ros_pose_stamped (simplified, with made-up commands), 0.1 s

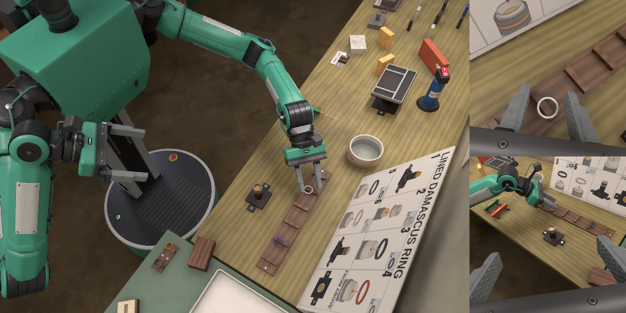R 462 -164 333, 58 62 -52, 74 -68 1, 110. L 750 115 45, 51 -48 -71, -68 -73 0, 40. Camera 938 -356 939, -40 40 -82, 81 58 -11
right_pose: {position: {x: 0.4623, y: -0.1644, z: 0.3329}, orientation: {x: -0.798, y: -0.353, z: -0.449, w: 0.191}}
right_gripper: {position: 0.1100}
left_pose: {position: {x: 0.7500, y: 0.1150, z: 0.0447}, orientation: {x: 0.861, y: -0.339, z: 0.353, w: 0.138}}
left_gripper: {position: 0.0395}

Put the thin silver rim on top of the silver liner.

right_pose: {position: {x: 0.4625, y: -0.1644, z: 0.3328}, orientation: {x: -0.798, y: -0.353, z: -0.449, w: 0.191}}
left_pose: {position: {x: 0.7471, y: 0.1146, z: 0.0426}, orientation: {x: 0.861, y: -0.339, z: 0.353, w: 0.138}}
